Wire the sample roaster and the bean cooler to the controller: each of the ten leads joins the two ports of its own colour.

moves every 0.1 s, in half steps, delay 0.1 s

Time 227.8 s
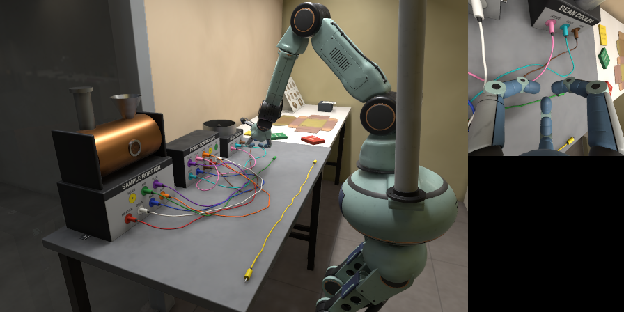C520 R527610585491573567587473542021t500482633i516509632m484509633e562486518

R538518522497538493500
R536518521494538494500
R534522522492538497500
R531524522494538498500
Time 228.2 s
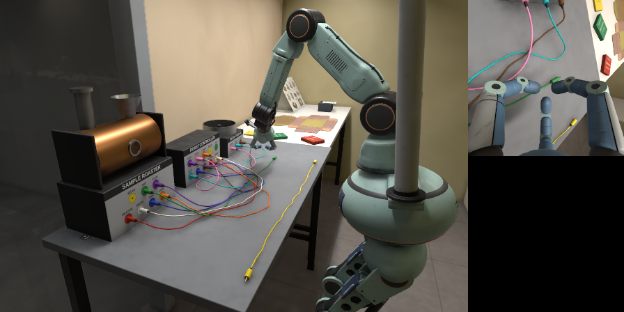C520 R535614589510575565593470520021t500482633i516509632m484509633e560489521

R529526521491538499500
R523526520490534501500
R516522515492528502500
R510518511494520501500
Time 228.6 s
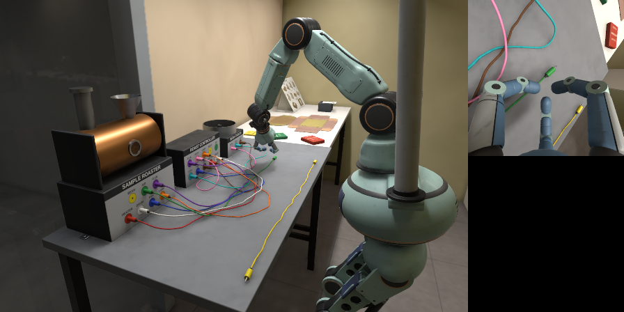C520 R542619593527579555595470496021t500482633i516509632m484509633e558495527

R504510505497512501500
R501506503499506502500
R502502501
hold
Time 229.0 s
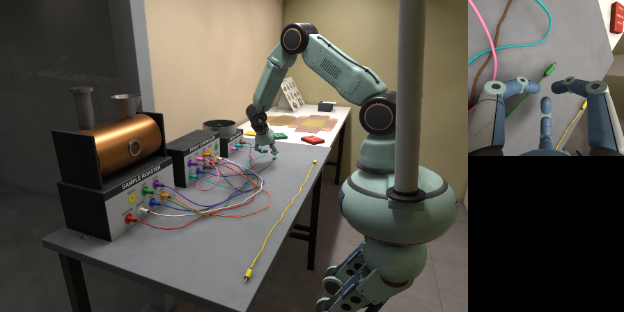C520 R543622594532581550595471487021t500482633i516509632m484509633e557498529

hold
hold
R514524519
R527546536498502499500
